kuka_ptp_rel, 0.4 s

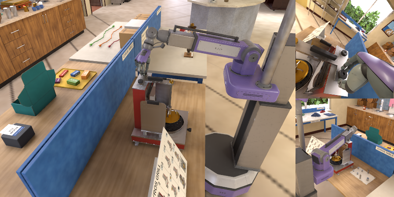R joints -11 101 130 32 -82 -59, 659 230 418, 0 0 -100, 32 95 -1, 26, tips 14 27 122, 24 68 123, 6 69 123, -8 31 78, -18 32 70. Torso joints 707. Base. Camera 401 1303 1021, 18 -79 -59, -98 -21 -1

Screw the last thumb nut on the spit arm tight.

PTP_REL {A1 -6.05, A2 0.93, A3 -54.0, A4 -24.44, A5 15.55, A6 47.04}
GRIP(8.7)
SET_thumb({thumb_x 1.9, thumb_y 17.4, thumb_z -4.9})
SET_index({index_x -0.6, index_y -5.1, index_z -1.5})
SET_middle({middle_x -1.0, middle_y -9.4, middle_z -3.3})
SET_ring({ring_x 0.0, ring_y -0.9, ring_z -3.6})
SET_little({little_x 0.7, little_y -1.3, little_z -4.5})
